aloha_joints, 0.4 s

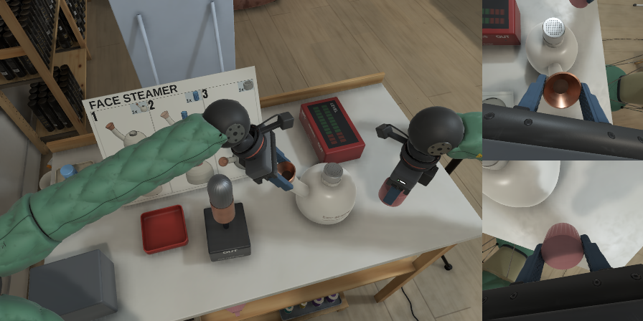R joints 106 44 -87 124 -73 95 -148, 591 -104 132, 0 1 -100, 76 -65 0, 56. L joints 116 60 -97 122 127 -66 147, 610 151 189, -2 -58 -82, -100 4 0, 51. Torso joints 460. Base. Camera 204 240 824, 58 1 -82, -3 -100 -3
[2.022, 1.046, -1.690, 2.131, 2.218, -1.149, 2.571, 0.47, 1.857, 0.766, -1.517, 2.161, -1.267, 1.655, -2.591, 0.50, 0.460, 0.000, 0.000, 0.000]

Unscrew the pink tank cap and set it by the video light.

[2.020, 1.046, -1.690, 2.131, 2.219, -1.150, 2.565, 0.40, 1.767, 0.864, -1.580, 2.249, -1.394, 1.594, -2.442, 0.42, 0.461, 0.000, 0.000, 0.000]
